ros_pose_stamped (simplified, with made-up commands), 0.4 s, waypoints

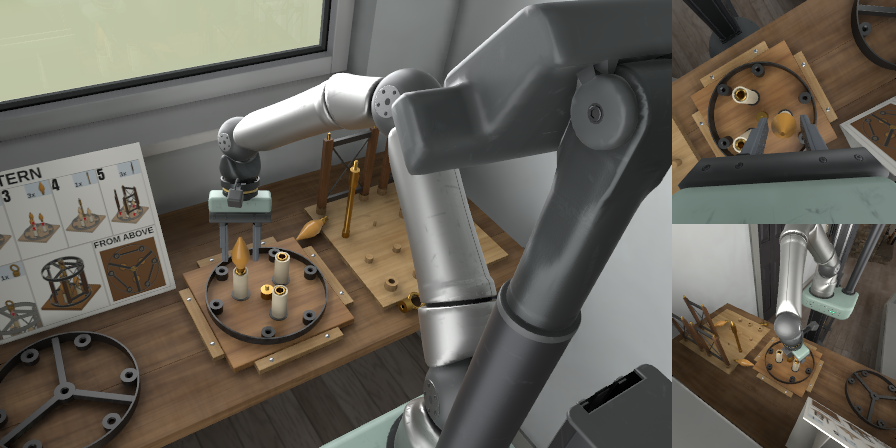R 549 85 889, -31 14 -94, 42 91 0, 45. Camera -203 416 1719, 60 -44 -67, -51 -85 10
pose: {position: {x: 0.5491, y: 0.0846, z: 0.8893}, orientation: {x: -0.209, y: -0.963, z: -0.039, w: 0.168}}
gripper: {position: 0.0455}

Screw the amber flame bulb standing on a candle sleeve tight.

pose: {position: {x: 0.5481, y: 0.0854, z: 0.8882}, orientation: {x: 0.044, y: -0.998, z: 0.000, w: 0.034}}
